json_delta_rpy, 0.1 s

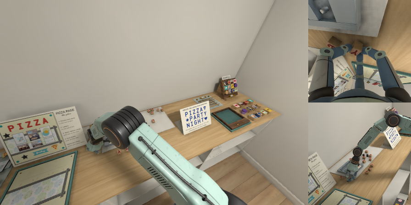R 547 427 26, 24 34 -91, -86 51 -4, 15, tips 0 -29 146, 8 5 146, -8 5 146. Base. Camera 49 177 736, 73 -30 -62, -38 -93 0

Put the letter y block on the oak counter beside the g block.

{"arm": {"grip": 0.00}}
